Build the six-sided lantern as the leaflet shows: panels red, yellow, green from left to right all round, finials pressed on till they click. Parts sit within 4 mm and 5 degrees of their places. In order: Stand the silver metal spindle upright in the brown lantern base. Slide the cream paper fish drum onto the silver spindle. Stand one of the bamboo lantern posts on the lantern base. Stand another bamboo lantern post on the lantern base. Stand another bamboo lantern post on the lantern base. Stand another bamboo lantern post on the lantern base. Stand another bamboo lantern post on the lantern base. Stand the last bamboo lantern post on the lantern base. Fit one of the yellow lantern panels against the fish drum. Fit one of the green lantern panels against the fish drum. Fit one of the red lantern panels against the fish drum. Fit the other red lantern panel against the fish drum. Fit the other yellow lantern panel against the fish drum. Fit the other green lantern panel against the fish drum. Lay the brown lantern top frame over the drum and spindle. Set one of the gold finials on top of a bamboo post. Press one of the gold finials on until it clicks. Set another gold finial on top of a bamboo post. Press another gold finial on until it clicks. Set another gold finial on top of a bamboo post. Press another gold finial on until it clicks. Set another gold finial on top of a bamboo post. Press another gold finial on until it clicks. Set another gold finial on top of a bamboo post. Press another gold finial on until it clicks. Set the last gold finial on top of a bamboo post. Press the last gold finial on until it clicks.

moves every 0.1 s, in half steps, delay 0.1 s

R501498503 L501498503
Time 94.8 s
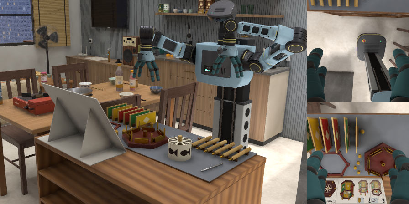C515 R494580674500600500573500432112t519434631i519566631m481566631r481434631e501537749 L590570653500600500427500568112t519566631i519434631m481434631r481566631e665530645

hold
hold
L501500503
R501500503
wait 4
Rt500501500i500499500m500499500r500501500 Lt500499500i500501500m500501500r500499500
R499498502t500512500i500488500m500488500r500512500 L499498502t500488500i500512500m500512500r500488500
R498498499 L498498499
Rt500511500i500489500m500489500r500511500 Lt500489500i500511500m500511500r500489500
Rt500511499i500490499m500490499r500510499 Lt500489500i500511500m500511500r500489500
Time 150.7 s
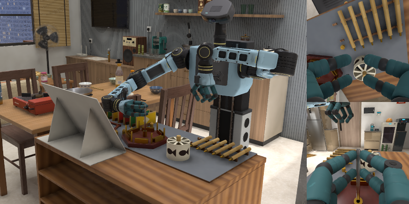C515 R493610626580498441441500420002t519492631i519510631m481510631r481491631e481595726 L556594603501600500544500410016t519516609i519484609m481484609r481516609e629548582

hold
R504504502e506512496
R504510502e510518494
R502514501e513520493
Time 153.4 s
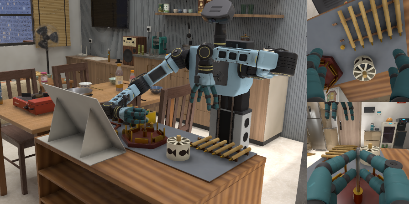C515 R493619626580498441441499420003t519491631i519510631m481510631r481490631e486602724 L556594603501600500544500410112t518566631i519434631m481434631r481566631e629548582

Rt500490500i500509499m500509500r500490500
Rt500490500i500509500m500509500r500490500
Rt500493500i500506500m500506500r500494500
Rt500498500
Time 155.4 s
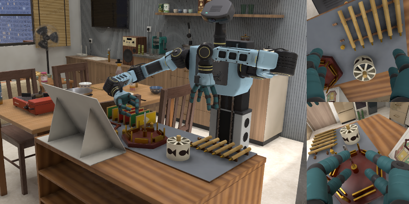C515 R479612634552540425415522453024t519480631i519520631m481520631r481480631e480588747 L556594603501600500544500410112t518566631i519434631m481434631r481566631e629548582

R477482545536528509500
R477482549536526509500
R477480554536526509500
R477478558538526510500
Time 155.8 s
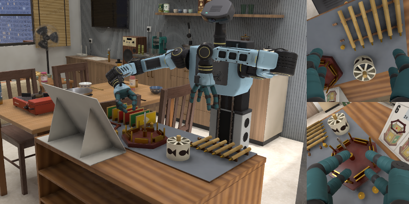C515 R474610641537558428407525473024t519480631i519520631m481520631r481480631e479579754 L556594603501600500544500410112t518566631i519434631m481434631r481566631e629548582

R477476562538528510500
R479474568538528510500
R480470571538528510500
R480468575538528510500
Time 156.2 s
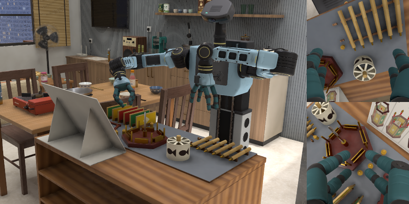C515 R470607652522575437403524493024t519480631i519520631m481520631r481480631e480572759 L556594603501600500544500410112t518566631i519434631m481434631r481566631e629548582

R483464579538528510500
R484462584538528510500
R485458587538526510500
R488454590538526508500
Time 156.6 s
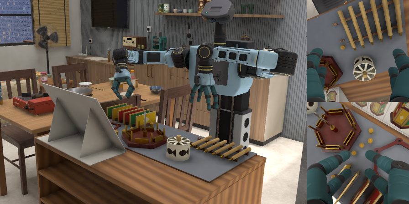C515 R466601665508587452403517514024t519480631i519520631m481520631r481480631e482567764 L556594603501600500544500410112t518566631i519434631m481434631r481566631e629548582

R490450591538526508500
R492450590538526508500
R495454580534524508500
R499462564526518506500
